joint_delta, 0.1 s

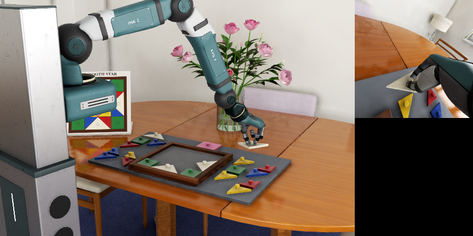R joints 20 67 88 -17 27, 677 -198 790, 22 21 -95, 75 -66 3, 2, tips 16 34 124, 16 60 125, 7 43 69. Torso joints 703. Base. Camera -628 -1034 1338, 70 65 -29, 68 -73 -1

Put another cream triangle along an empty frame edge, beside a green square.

R468439623451418498t500505499i501495499m500500500 B500500500
